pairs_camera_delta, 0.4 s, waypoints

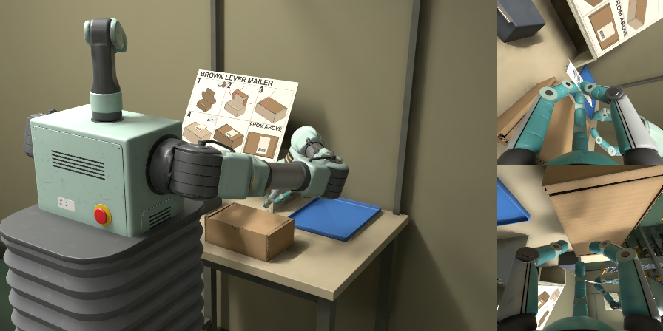R 61 99 1865, -44 69 58, -88 -19 -44, 37, tips 0 -30 147, 22 12 147, -21 12 147. L -73 51 1900, 50 1 87, 15 -99 -8, 0, tips 0 8 146, 5 -3 145, -5 -3 146. Base. Camera 1703, 1 -94 -33

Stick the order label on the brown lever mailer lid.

R: position x=+14 y=+3 z=+6 rotation rx=+12.9 ry=-10.2 rz=+5.6 grip=-12 thumb thumb_x=+0 thumb_y=+7 thumb_z=-1 index index_x=-6 index_y=-4 index_z=-2 middle middle_x=+6 middle_y=-4 middle_z=-2 | L: position x=+58 y=+55 z=-73 rotation rx=+2.6 ry=+2.8 rz=+0.0 grip=+9 thumb thumb_x=+0 thumb_y=-16 thumb_z=-9 index index_x=-18 index_y=+10 index_z=-13 middle middle_x=+19 middle_y=+11 middle_z=-14 | base forward=+0 left=+0 turn_left=+0.0
